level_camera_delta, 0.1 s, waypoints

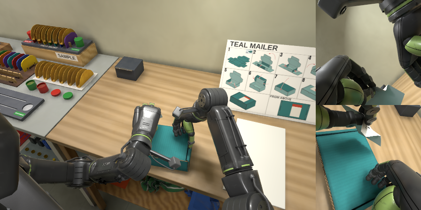R 46 633 478, -7 95 -29, -47 22 86, 63, tips 15 8 124, 21 86 125, 5 85 125, -14 86 122, -27 88 109. L -55 538 509, -5 63 77, -30 73 -61, 0, tips 15 -43 123, 21 -52 125, 4 -50 125, -12 -48 120, -27 -49 109. Base. Camera 1580, -5 69 72, 100 7 0

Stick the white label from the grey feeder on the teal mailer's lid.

R516486506499501500499t500500500i499501500m500500500r501500499 L518514495504528515500t504490497i499509496m500501499r500500500l499499500 B500500500
